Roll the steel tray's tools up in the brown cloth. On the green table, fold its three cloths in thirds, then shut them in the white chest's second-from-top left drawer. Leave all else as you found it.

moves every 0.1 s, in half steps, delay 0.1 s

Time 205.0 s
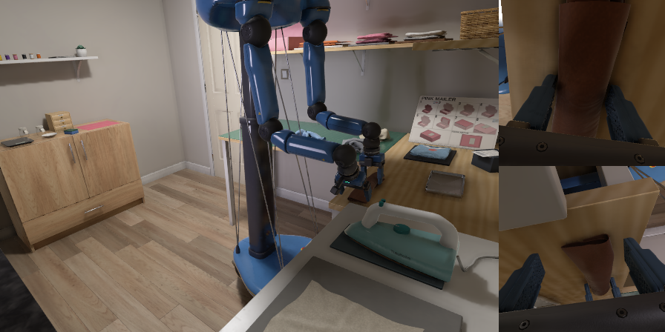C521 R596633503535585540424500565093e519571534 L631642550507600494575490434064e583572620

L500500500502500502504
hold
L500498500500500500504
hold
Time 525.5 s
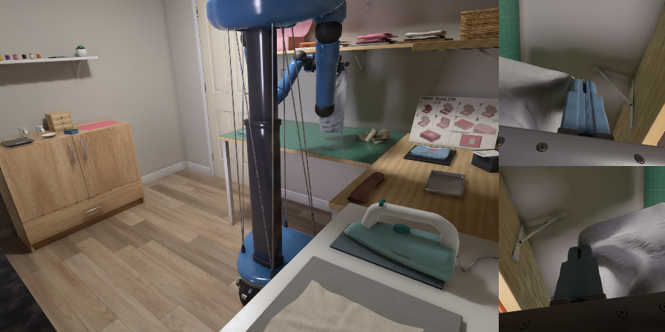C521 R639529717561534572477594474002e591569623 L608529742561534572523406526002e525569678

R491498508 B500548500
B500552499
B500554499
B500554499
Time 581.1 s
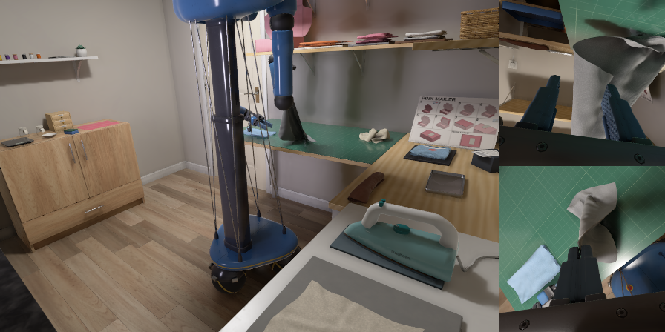C521 R557561716533587538530529409002e542559630 L529617731573531439565500576050e459559703

hold
hold
hold
hold
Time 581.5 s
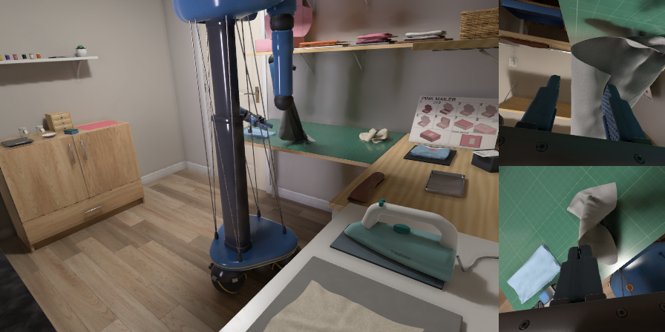C521 R557561716533587538530529409002e542559630 L529618731573531439565500576050e459559704

hold
hold
hold
hold
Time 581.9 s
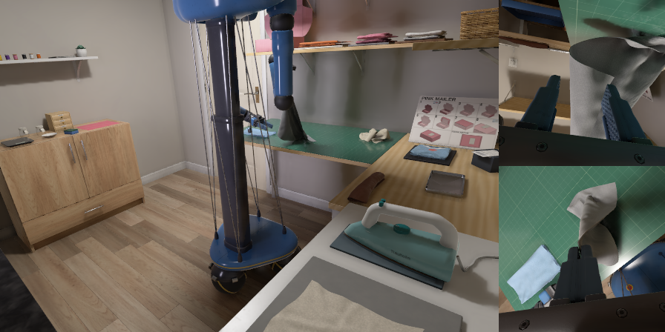C521 R557561716533587538530529409002e542559630 L529618731573531439564500576050e459559704

hold
hold
hold
hold
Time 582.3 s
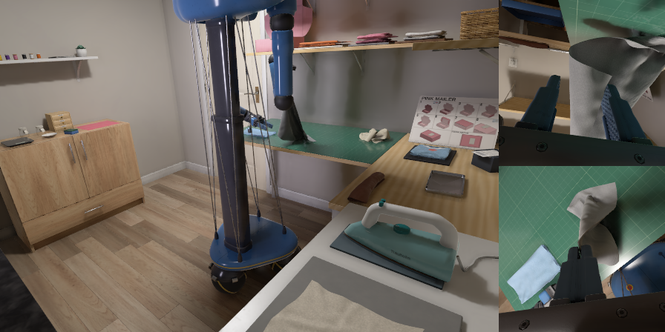C521 R557561716533587538530529409002e542559630 L529618731573531439564500576050e459559704

hold
hold
hold
hold
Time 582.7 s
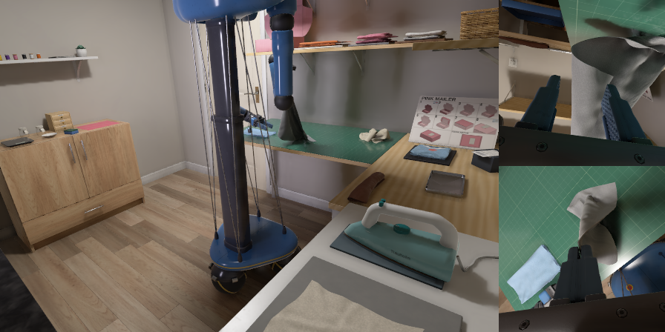C521 R557561716533587538530529409002e542559630 L529618731573531439564500576050e459559704

hold
R504514499498500501500 L503500503508502509495
R512528498 L502500506514502517490
R514534498498500501500 L501500507517500520500
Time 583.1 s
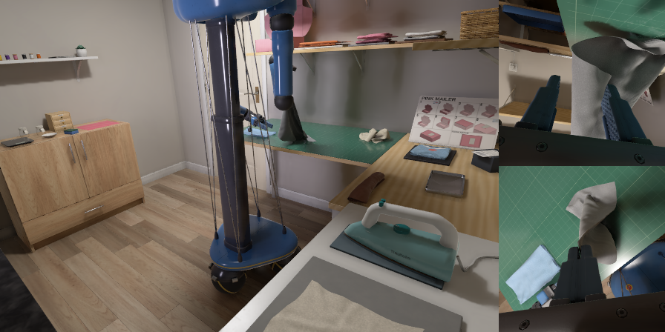C521 R557564716532587537530528409002e542559629 L529618732571537440565500576050e459559703

R513532497498500501500 L501498507517498520486
R515532495497500503500 L502498509517500520500
R516534497497500503500 L504500507516500518500
R519534494497502505500 L505502506514500517500
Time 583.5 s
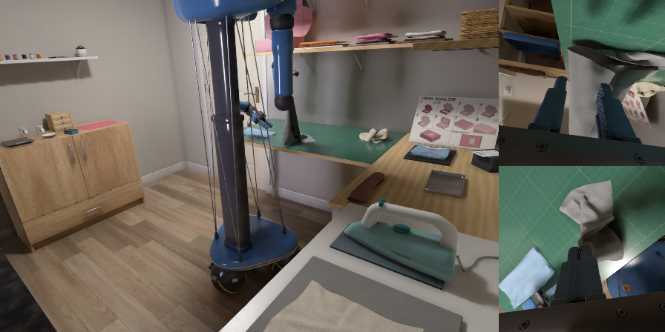C521 R561572715531588536529527408002e542558624 L530618734563556446565500576036e456559699

R523534491495506507500 L507502502513500515500
R525536489495508507500 L508502501513500515500
R526536488497506508500 L507502499512500514500
R526536488497506508500 L507502499512500514500
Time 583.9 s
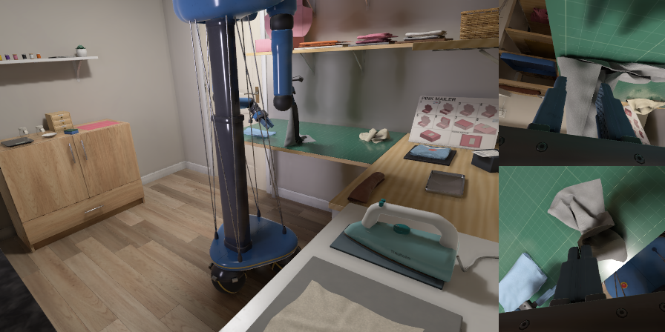C521 R566579713527591532524525406002e540558622 L531618734557567452565500576036e455559698

R526536488495508507500 L507502499513500515500
R526534488495508507500 L508502501513500515500
R525536486495508510500 L508502501512500514500
R525536486495512510500 L508504501512500514500
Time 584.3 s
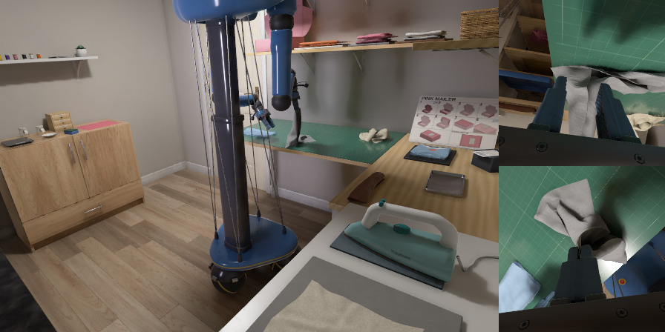C521 R573588710522594527516523404002e538558621 L533619734547578459565500576036e454558698

R525536486495518510500 L510504499512500514500
R525538486495520510500 L510504497512500514500
R522538486495520510500 L510504497512500514500
R522536486496520511500 L509504498512500514500
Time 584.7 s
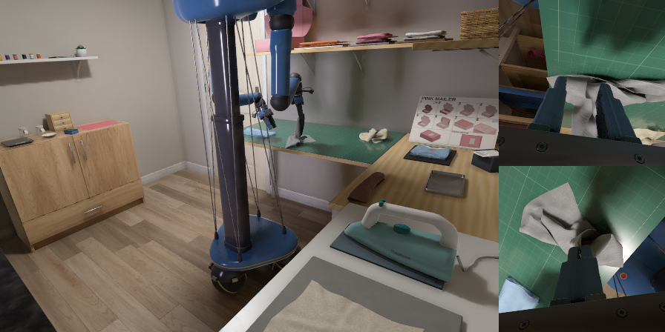C521 R577596707519596521503521402002e537558623 L535620734540585466565500576036e454559699

R522536486495520512500 L509504498512500514500
R524536485493522511500 L510504497512500514500
R522536486495520510500 L510504497512500514500
R522536486495520510500 L509504498512500514500
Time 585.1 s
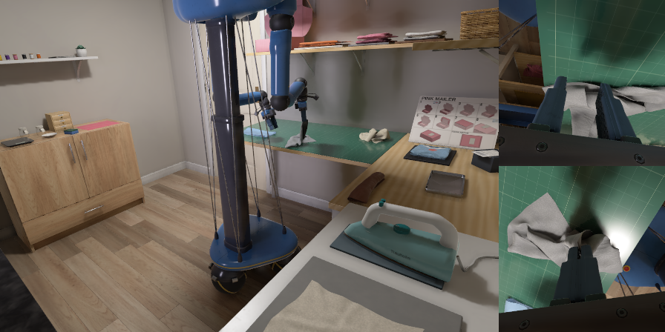C521 R583604704513598514485516402002e537558626 L537621733530592474565500576036e455559701

R521534487495520510500 L509504498512500514500
R518530490497524508500 L512504495512500514500
R516528491497526505500 L515506493512500514500
R515526493497528505500 L515508490513500515500
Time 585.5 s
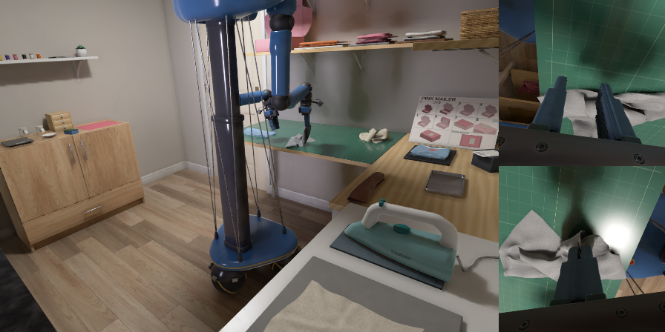C521 R587612701508599509465511407002e538559630 L540622732519597484565500576036e458559704

R512524492497528505500 L515508490513500515500
R512524492498528504500 L513508491513500515500
R512524492498528504500 L513508491513500515500
R512524492498528507500 L516506491513500515500
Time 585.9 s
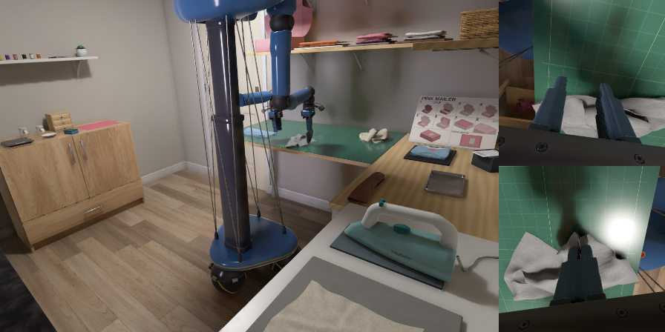C521 R590617700506600506448508415002e539559631 L543624730509599493565500576036e462559706

R512522492497526505500 L513506491513500515500
R507514496498516501500
R502504499500506500500
L500500500500500500500
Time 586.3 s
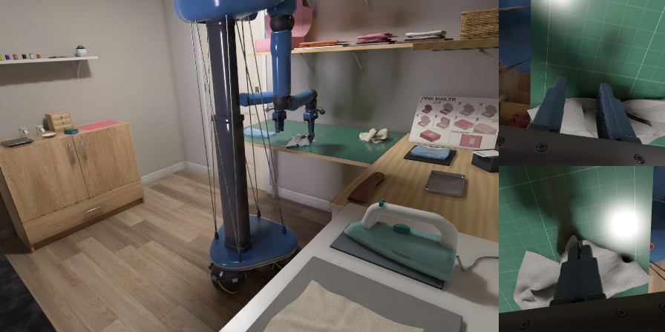C521 R592621699504600504435505424002e540559633 L545625729500600500565500576036e468559707

hold
hold
hold
R507502499 L517508489500488500500
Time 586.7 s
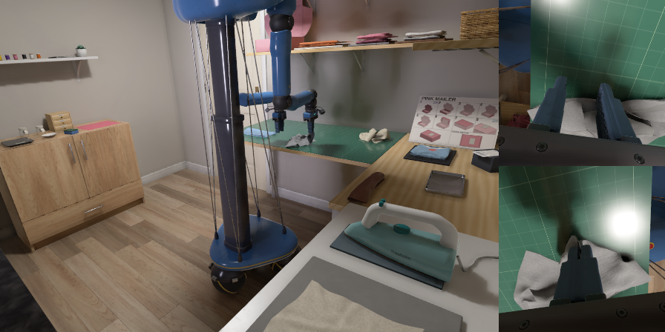C521 R592621699504600504435506424002e540559633 L545625729500600500565499576036e468558707

R512502498 L533518480500474500500
R513502497 L540520476500470500500
R513502497 L540518476500470500500
R512502498 L539518478500470500500
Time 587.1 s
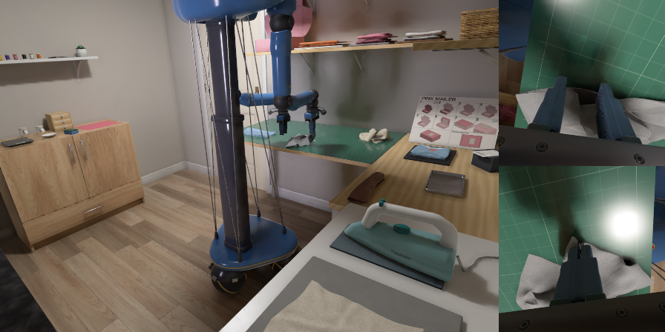C521 R594622698504600504435506424002e541559634 L552629725500600501550500587036e474558708

R512502498 L537518476500468500497
R513502497 L539518475499468498500
R510502497 L536516477499472498500
R506502498 L522510486500484500500
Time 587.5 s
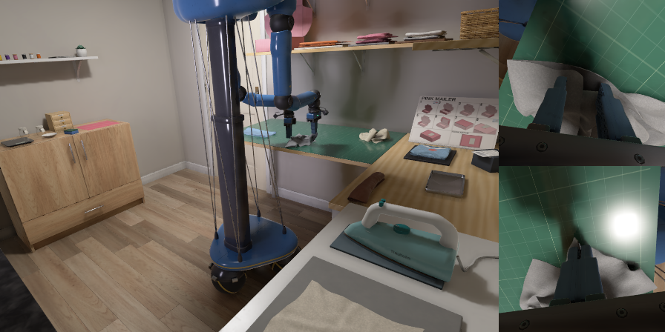C521 R597622698504600504435506424002e542559635 L561633719500600500526500597033e485555708

L507502496500494500500
hold
hold
hold
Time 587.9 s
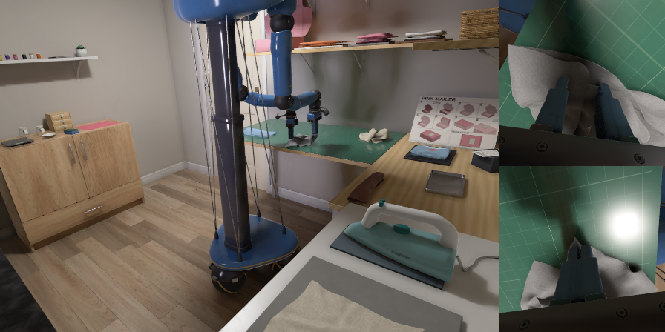C521 R597623698504600504435506424002e542559635 L562634718500600500523500597033e486555708

hold
hold
L492518499
L484534500
L487532500
